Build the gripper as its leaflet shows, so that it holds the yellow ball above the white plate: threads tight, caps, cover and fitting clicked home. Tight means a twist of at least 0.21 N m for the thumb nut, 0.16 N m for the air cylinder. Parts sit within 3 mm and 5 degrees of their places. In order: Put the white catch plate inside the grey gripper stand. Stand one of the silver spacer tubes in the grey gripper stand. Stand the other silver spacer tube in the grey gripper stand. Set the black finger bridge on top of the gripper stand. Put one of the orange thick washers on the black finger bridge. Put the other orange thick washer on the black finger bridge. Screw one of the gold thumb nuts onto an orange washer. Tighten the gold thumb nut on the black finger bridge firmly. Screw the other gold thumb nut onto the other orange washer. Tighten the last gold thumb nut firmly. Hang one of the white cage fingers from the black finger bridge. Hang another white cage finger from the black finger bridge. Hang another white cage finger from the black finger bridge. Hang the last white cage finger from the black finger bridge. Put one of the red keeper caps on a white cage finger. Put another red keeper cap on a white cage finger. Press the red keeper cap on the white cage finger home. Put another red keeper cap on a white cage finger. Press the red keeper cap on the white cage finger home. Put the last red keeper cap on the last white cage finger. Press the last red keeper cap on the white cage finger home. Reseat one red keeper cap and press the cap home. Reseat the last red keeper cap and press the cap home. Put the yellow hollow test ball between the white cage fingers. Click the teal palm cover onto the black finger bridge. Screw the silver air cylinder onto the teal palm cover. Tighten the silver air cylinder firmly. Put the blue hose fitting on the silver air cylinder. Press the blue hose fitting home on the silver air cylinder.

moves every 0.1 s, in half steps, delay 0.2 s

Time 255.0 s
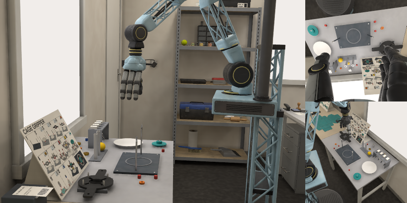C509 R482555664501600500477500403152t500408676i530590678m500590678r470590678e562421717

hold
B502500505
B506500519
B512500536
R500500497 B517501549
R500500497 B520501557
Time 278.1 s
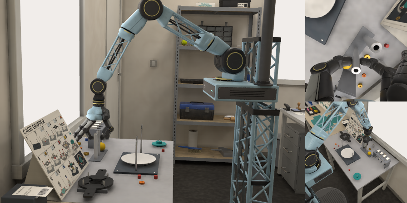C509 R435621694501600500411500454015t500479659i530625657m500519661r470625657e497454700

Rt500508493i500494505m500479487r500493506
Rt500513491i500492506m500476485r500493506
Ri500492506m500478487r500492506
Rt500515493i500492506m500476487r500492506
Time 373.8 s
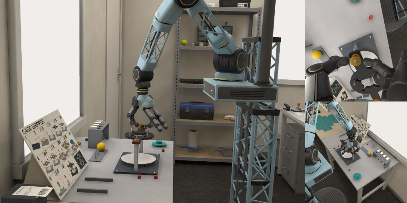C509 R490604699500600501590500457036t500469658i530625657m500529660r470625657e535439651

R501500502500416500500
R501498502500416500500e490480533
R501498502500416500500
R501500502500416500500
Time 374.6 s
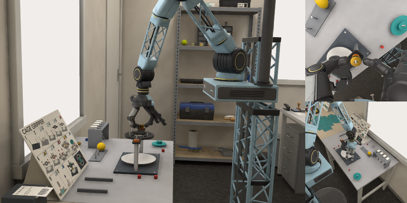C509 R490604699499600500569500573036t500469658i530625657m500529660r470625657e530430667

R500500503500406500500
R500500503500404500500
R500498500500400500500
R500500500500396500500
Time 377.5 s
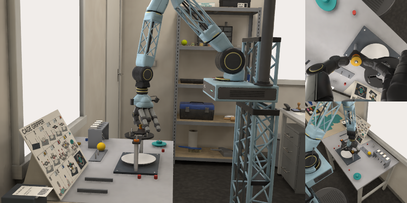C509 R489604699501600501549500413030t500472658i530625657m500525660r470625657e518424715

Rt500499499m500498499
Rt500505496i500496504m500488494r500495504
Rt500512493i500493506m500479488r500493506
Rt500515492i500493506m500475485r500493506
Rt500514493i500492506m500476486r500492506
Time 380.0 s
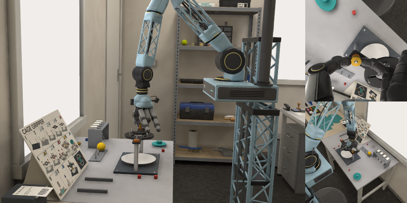C509 R489605699501600501549500413022t500476657i530626656m500521659r470625657e518424715

hold
R498498501500532500500
R498498501500568500500
R500500503500592500500
R500500503500604500500
R500498503500612500500
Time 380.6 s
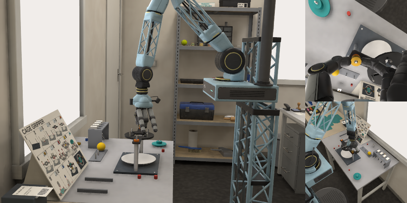C509 R489605699501600500518500402022t500476657i530627655m500521659r470625657e519424712

R501498502500612500500
R501500502500610500500
R501500502500610500500
R501498502500612500500
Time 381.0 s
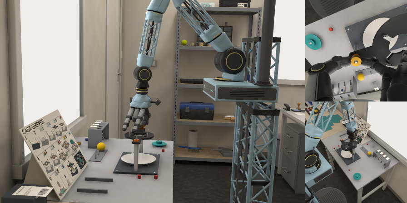C509 R489605700501600500440500420022t500476657i530627655m500521659r470625657e520423706

R501498502500610500500
R501500502500610500500
R503500500500610500500e510502457
R503498500500610500500
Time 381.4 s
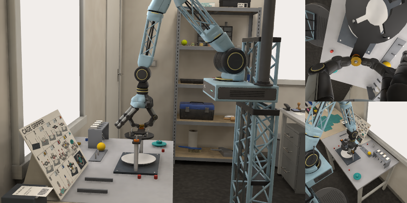C509 R490605700501600499400500491022t500476657i530627655m500521659r470625657e522424699

R502498499500610500500
R502500499500610500500
R502500499500610500500
R502500499500608500500
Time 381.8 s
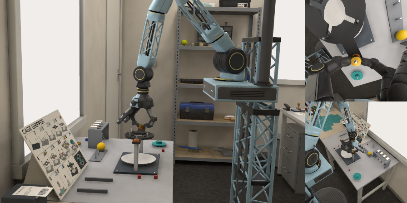C509 R490605700500600499426501567022t500476657i530627655m500521659r470625657e524425689

R502498499500606500500
R500498500500602500500
R499500498500598500500e516516439
R499500498501592502500
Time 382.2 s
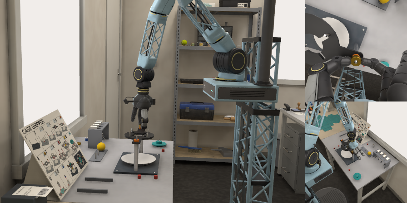C509 R490605699500600499498501600022t500476657i530627655m500521659r470625657e527427678

R499498498501584502500
R500498500500560500500
hold
R498500501500506500500
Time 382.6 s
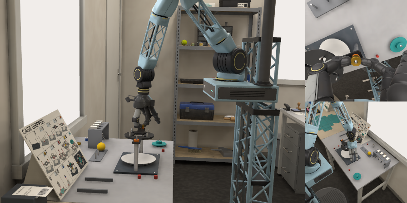C509 R490605699499600500559500581022t500476657i530627655m500521659r470625657e530430668

hold
hold
R500498500500512500500
R500498500500530500500
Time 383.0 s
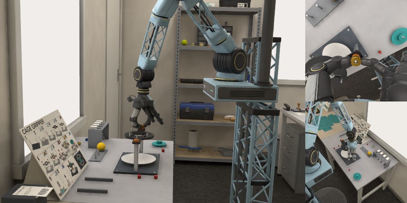C509 R490605699499600500564500577022t500476657i530627655m500521659r470625657e530430667

R500500500500544500500
R498500501500548500500e506512472
R498498501498536501500
R495498504500518500500
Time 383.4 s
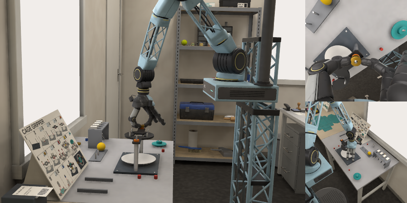C509 R491605699500600501579500561021t500476657i530627655m500521659r470625657e531432663

hold
hold
R496500505498504501500
R495500506498520501500
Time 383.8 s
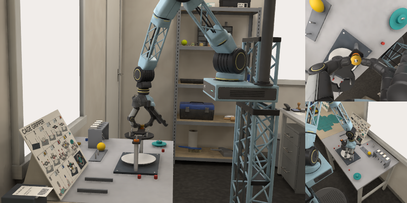C509 R491605698500600501586500551020t500476657i530627655m500520659r470625657e532433661

R494498505500538500500
R494498505500548500500
R495500506500546500500e503514478
R493500508497530500500e500510487
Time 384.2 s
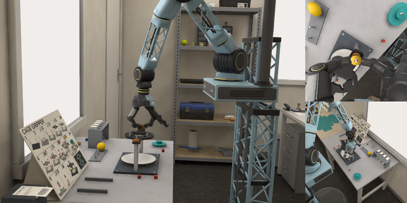C509 R490605698499600501594500535020t500476657i530627655m500520659r470625657e533434659

Re498504497
hold
R496498508500502500500
hold
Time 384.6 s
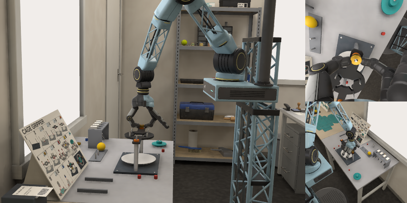C509 R490605698500600500598500519020t500477657i530627655m500521659r470625657e533435657

hold
R495500509500522500500
R493500508500542500500
R493498511500550500500
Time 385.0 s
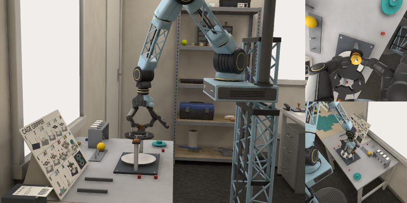C509 R490605698500600501598500518020t500477657i530627655m500521659r470625657e534436655

R494498515498546501500
R495498516498530501500
R497498515
hold
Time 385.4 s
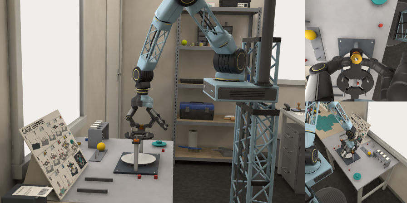C509 R489605697500600501599500486018t500478657i530627655m500520659r470625657e535438652

hold
Rt500507497m500486494
Rt500500501m500499500
Rt500499500m500499500
Rm500498499
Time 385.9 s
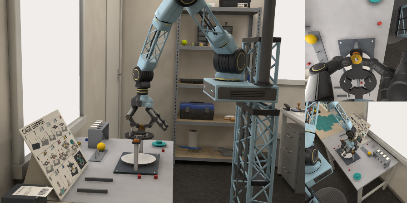C509 R489605697500600501599501484020t500478657i530627655m500521659r470625657e534438652

Rt500499499m500498499
Rt500499499
Rt500495500m500501499
Rt500490501i500499501m500505499
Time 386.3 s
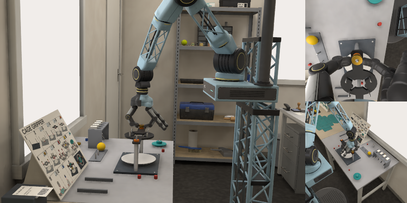C509 R489604698500600501599501483025t500476657i530627655m500525660r470625657e534438653

Rt500492501m500506499
hold
Ri500499501m500502500
Rm500500501
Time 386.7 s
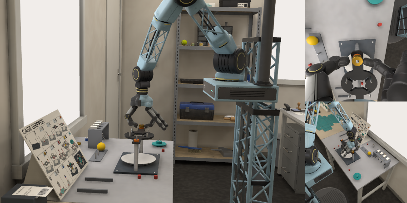C509 R489604699500600501599501483038t500469658i530626656m500530659r470625657e534438653

hold
hold
Rt500501500m500499500
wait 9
R500478500500498500500
R492458503500492500500
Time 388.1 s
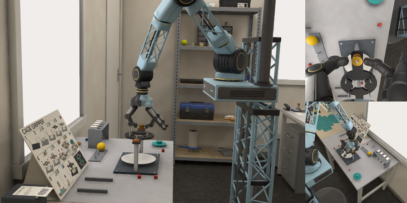C509 R489605699500600501599500483039t500468658i530625657m500530660r470625657e534438653

R459448522500470500500
R418456541500446500500
R392474553502428499500e449508545
R386492555500416500500e432520553
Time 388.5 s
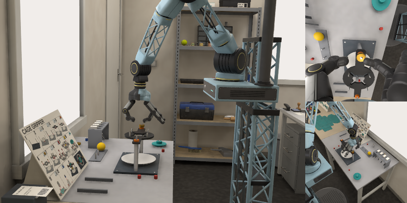C509 R481595703499600500600501505038t500468658i530625657m500530660r470625657e535433658

R388506554500410500500e425526563
R390514554501408502500e427528572
R389520556500406503500e426530578
R388524554500404503500
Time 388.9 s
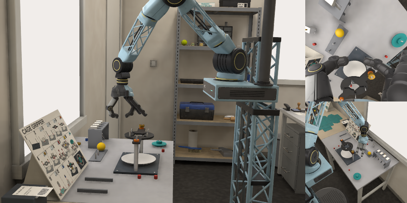C509 R457596715500600501576499565038t500468658i530625657m500530660r470625657e519438670

R388528554500404503500
R389534553500408503500
R392540553498416501500
R394546552498426501500
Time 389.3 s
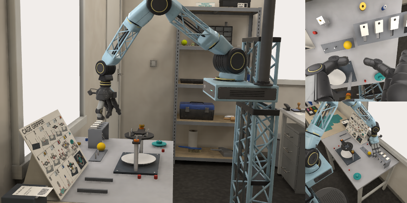C509 R433602726500600500515500599038t500468658i530625657m500530660r470625657e504448687

R395554551500448503500
R400562547500470503500
R408576541500486503500
R418586538
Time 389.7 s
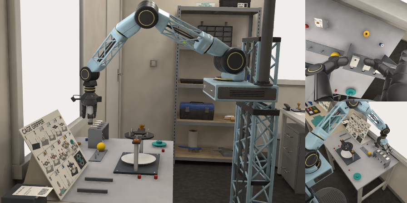C509 R411613737501600500474500597038t500468658i530625657m500530660r470625657e490466702

R447582526
R473568511e481566515
R490540500e491534505
Re499508498
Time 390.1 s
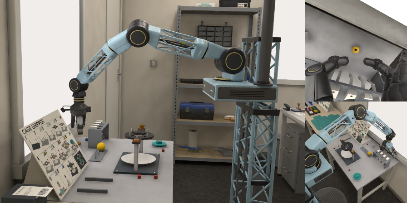C509 R399629744501600500472501596038t500468658i530625657m500530660r470625657e482487709

R499502498
hold
R499502498t500501500m500498500
R499512496i500499500m500498499r500499500
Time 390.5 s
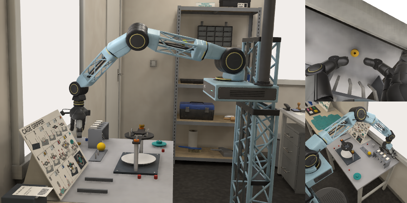C509 R399631744500600500473500596038t500468658i530625657m500530660r470625657e482488709

R502526493t500504499i500497503m500494498r500497502
R504534495t500506498i500493506m500491496r500493506
R502534499t500506498i500493506m500491497r500492506
R500532500t500499501i500502498m500504502r500503497
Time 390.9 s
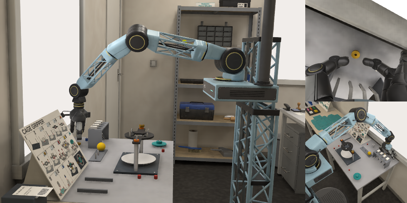C509 R399636743500600500473500596030t500471657i530623659m500524658r470622659e481491709

R500532500i500509492r500506495
R500526500
R501518502i500505496
Rt500499500i500503497
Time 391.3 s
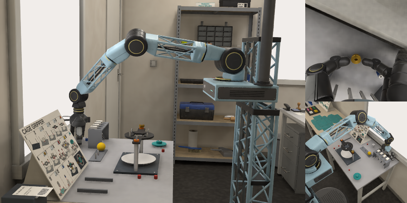C509 R399642743500600500472500596033t500471658i530623659m500527660r470624657e480496710

Ri500501499
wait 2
Rt500504500m500497500
Rt500505500m500495500
hold
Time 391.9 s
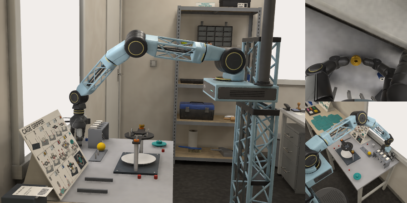C509 R399643743500600500472500596034t500470658i530625657m500528660r470625657e480497710

Rt500503500m500495500
Rt500498500m500499500
Rt500504498i500497502m500491496r500497503
Rt500510494i500494505m500482490r500493506
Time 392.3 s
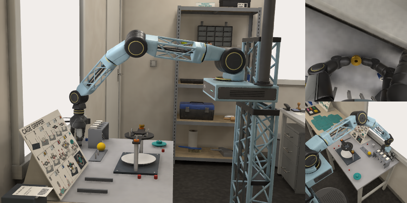C509 R399643743500600500472500596026t500474658i530625657m500523660r470625657e480497710

Rt500516491i500493506m500475485r500493506
Rt500515492i500492506m500477487r500492506
R500490500t500516493i500492506m500476488r500492506
R500470500i500492506r500492506
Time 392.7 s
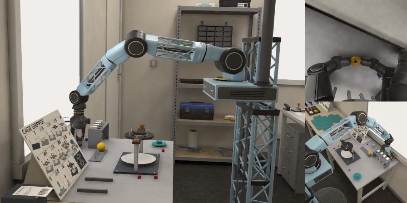C509 R399643743500600500472500596022t500475656i530618662m500521658r470619662e480497710

R502440499498496501500i500492505m500476487r500492506
R503404498500488500500i500492505r500492505
R512384486500472500500t500514493i500492505m500477487r500492505e525406483
R529386465499448498500t500513494i500492505m500477488r500493504
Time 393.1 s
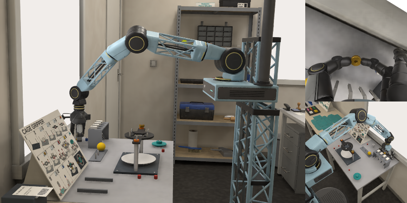C509 R399631743499600500469500595022t500476657i530608669m500521659r470609669e482486709

R547400443500428497500i500492505m500478488r500493504
R561416428502414499500i500494503
R569430419502406499500m500479489r500496502
R574442412502400496500
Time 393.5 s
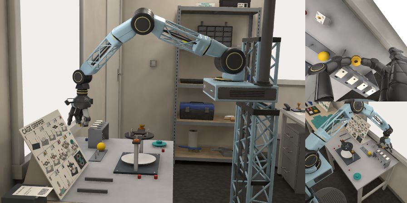C509 R408610732498600499428499569022t500476657i530599675m500521659r470601674e491463705

R573450411502396496500t500512495i500498501r500498501
R573458411500396497500
R572464414500396497500
R572468414500394497500
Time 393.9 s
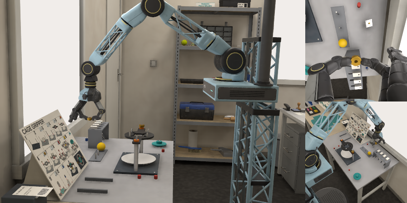C509 R423599714499600500400499501022t500475657i530596676m500521659r470598675e502444704

R571472412500394497500i500499500r500499500
R571476415500394497500e536458497
R570478418500396497500m500480489r500498500
R571480415502396499500r500498501
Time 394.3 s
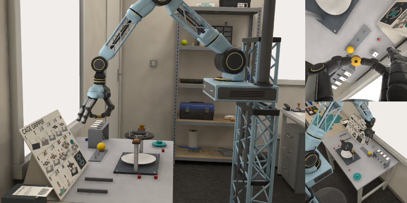C509 R438593696500600500429500430022t500475657i530595676m500521659r470597676e511433705

R571480415502396499500
R574482412500396497500
R574486410499396498500
R576488408500396500500
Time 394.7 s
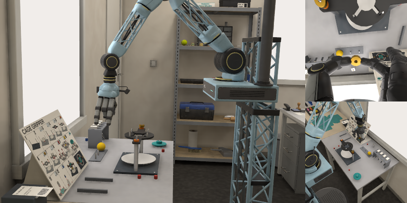C509 R454588677500600501499501400022t500475657i530595676m500521659r470595676e518426704

R579490406500398500500
R581494402500402497500
R581500402500408497500
R581506405500416500500
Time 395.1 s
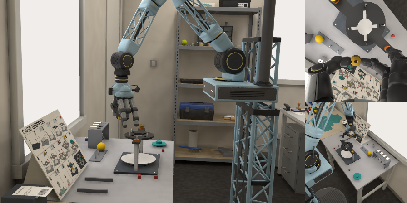C509 R470586657500600501569501428022t500475657i530595676m500521659r470595676e521423702

R572514414500428500500
R555522437499448498500
R530524464499470498500e492514476
R512514486497488500500e496508485
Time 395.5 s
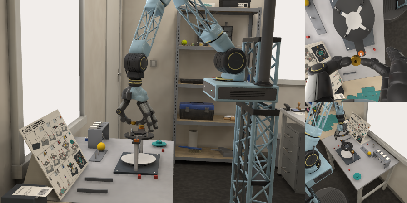C509 R485589639499600502596501473022t500475657i530595676m500521659r470595676e521425695

hold
hold
hold
hold
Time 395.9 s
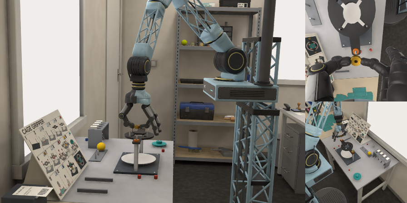C509 R486591637500600501598501478022t500475657i530595676m500521659r470595676e521426693

R502514499
R502528499
R500536500
R501536502
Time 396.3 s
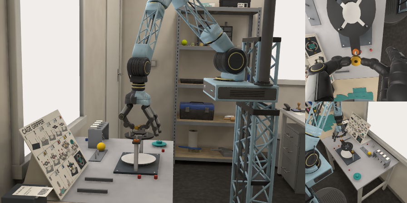C509 R487594637500600500598500478022t500475657i530595676m500521659r470595676e520427691

R501528502
R500522500
hold
hold
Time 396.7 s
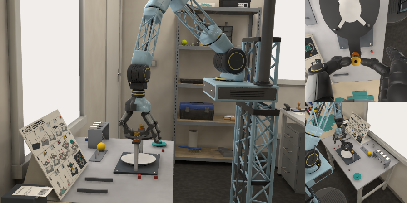C509 R487601637500600500598500478022t500475657i530595676m500521659r470595676e517431688

hold
R500500500
hold
R500504500
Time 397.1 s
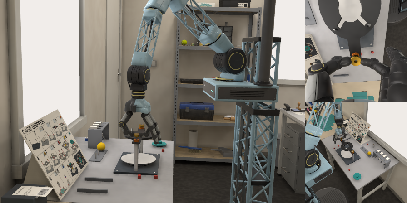C509 R486601637500600500598500478022t500475657i530595676m500521659r470595676e517432688

R501506502
R500508500
R500506500
R501504502
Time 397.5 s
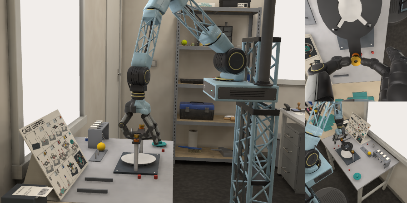C509 R486602637500600500598500478022t500475657i530595676m500521659r470595676e516432687

hold
R501500502
hold
Ri500509496m500480490r500508496
Ri500516491r500516491
Ri500516491r500516491
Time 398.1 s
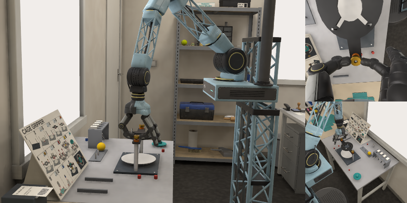C509 R486603637500600500598500478022t500475657i530597675m500521659r470597676e516433687

Ri500515490r500515490
Ri500515489r500515489
Ri500514489r500513489
Rr500509492
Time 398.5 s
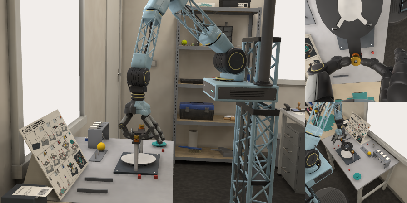C509 R486603637500600500598500478022t500475657i530617663m500521659r470617663e516433687

Rr500504496
hold
hold
R500500500500534500500
R500500500500570500500
